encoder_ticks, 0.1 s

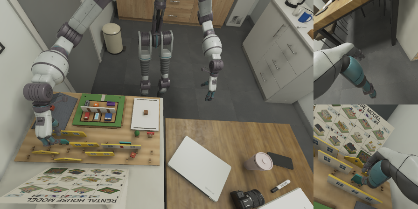R joints 10 48 10 89 44 -55 6, 618 -661 861, 8 -1 -100, 97 -21 8, 15, tips 21 40 153, 33 75 155, 9 76 155. L joints -25 28 6 109 29 -46 6, 304 390 621, -14 -9 -99, -99 -3 15, 119, tips 22 14 152, 30 -130 154, 6 -130 154. Torso joints 556. Base. Camera 964 -267 1661, -49 17 -85, 20 98 8
2158,2591,2161,3057,2549,1423,2112,15,21,40,153,33,75,155,9,76,155,1763,2365,2117,3287,2379,1528,2122,119,22,14,152,30,-130,154,6,-130,154,556,0,0,2048

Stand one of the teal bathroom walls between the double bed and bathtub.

2162,2586,2155,3039,2547,1440,2101,15,21,40,153,33,75,155,9,76,155,1762,2365,2117,3287,2379,1529,2122,119,22,14,152,30,-130,154,6,-130,154,556,0,0,2048
